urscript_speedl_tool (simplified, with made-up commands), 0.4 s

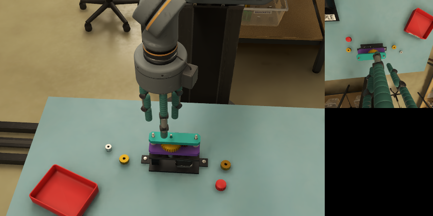R -15 698 562, 0 100 0, -81 0 -58, 53. Base. Camera 857, -2 76 65, 100 2 0

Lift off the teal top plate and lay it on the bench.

speedl(in_tool([0.033, -0.049, 0.040, 0.01, 0.00, 0.35]), a=5)
rq_move(150)
set_base([0.000, 0.000, 0.000])
